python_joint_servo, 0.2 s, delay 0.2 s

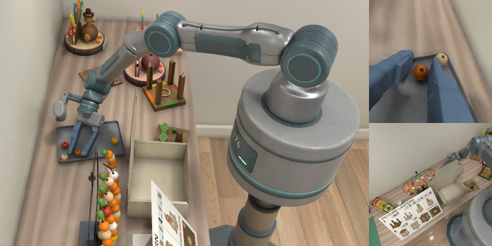R joints 45 96 50 62 63 35, 608 -306 26, 50 62 -61, 80 -59 5, 29. Torso joints 426. Base. Camera 734 757 1218, -32 -64 -70, -93 35 10
arm.servo_j([0.791, 1.679, 0.867, 1.086, 1.095, 0.605])
arm.gripper.move(0.029)
torso.move(0.426)
base.move(0.000, 0.000, 0.000)

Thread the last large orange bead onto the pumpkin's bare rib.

arm.servo_j([0.790, 1.681, 0.863, 1.085, 1.096, 0.610])
arm.gripper.move(0.000)
